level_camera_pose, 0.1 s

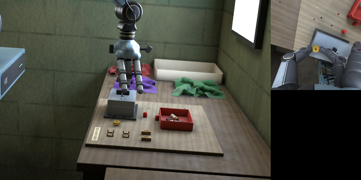R -14 422 1668, 0 100 1, 27 0 -96, 20, tips 0 -23 175, 30 120 161, 0 20 177, -30 126 155. Camera 1326, 2 26 97, 100 -7 0
R497605667500600501527500404020t500500500i500500500m500500500r500500500

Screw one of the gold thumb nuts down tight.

R497606667501600500481500402005t500513495i500500499m500480491
